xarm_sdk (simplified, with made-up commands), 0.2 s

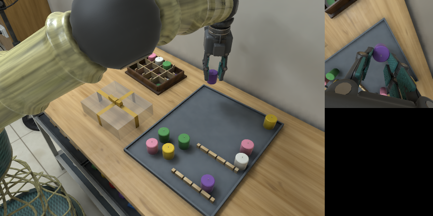R 853 -289 152, 0 -1 -100, 79 -61 0, 36. Base. Camera 307 -778 675, 40 60 -69, 81 -58 -3
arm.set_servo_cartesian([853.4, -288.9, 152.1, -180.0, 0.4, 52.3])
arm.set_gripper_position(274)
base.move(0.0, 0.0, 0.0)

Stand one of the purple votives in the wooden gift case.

arm.set_servo_cartesian([851.7, -234.4, 151.6, -179.6, 0.1, 52.8])
arm.set_gripper_position(0)
base.move(0.2, 0.1, 0.0)
